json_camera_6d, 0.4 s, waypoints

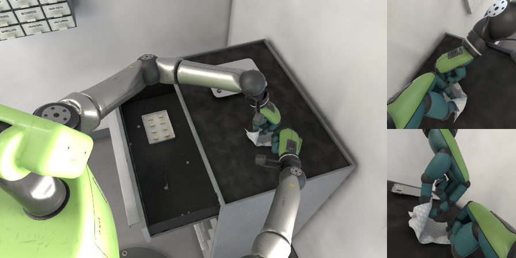R 279 26 1064, -14 -8 99, 37 -93 -2, 0, tips 21 44 80, 17 48 125, 6 43 74, -10 40 66, -22 38 60. L 216 10 1019, -24 56 79, -97 -15 -19, 0, tips 15 -39 123, 17 -53 124, 6 -45 63, -10 -43 56, -22 -42 51. Camera 1049, 0 -58 -81
{"right": {"position": [0.279, 0.026, 1.064], "rotation": [-0.919, -0.360, -0.159, 0.367, -0.930, -0.020], "gripper": 0.000, "thumb": [0.021, 0.044, 0.080], "index": [0.017, 0.048, 0.125], "middle": [0.006, 0.043, 0.074], "ring": [-0.010, 0.040, 0.066], "little": [-0.022, 0.038, 0.060]}, "left": {"position": [0.216, 0.010, 1.019], "rotation": [-0.014, 0.812, -0.584, -0.969, -0.154, -0.191], "gripper": 0.000, "thumb": [0.015, -0.039, 0.123], "index": [0.017, -0.053, 0.124], "middle": [0.006, -0.045, 0.063], "ring": [-0.010, -0.043, 0.056], "little": [-0.022, -0.042, 0.051]}}

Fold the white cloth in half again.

{"right": {"position": [0.280, 0.025, 1.063], "rotation": [-0.919, -0.360, -0.159, 0.367, -0.930, -0.020], "gripper": 0.000, "thumb": [0.022, 0.045, 0.081], "index": [0.015, 0.047, 0.124], "middle": [0.006, 0.043, 0.074], "ring": [-0.010, 0.040, 0.066], "little": [-0.022, 0.038, 0.060]}, "left": {"position": [0.216, 0.010, 1.019], "rotation": [-0.014, 0.813, -0.582, -0.970, -0.153, -0.190], "gripper": 0.000, "thumb": [0.016, -0.047, 0.120], "index": [0.018, -0.047, 0.122], "middle": [0.006, -0.045, 0.063], "ring": [-0.010, -0.042, 0.057], "little": [-0.021, -0.041, 0.052]}}
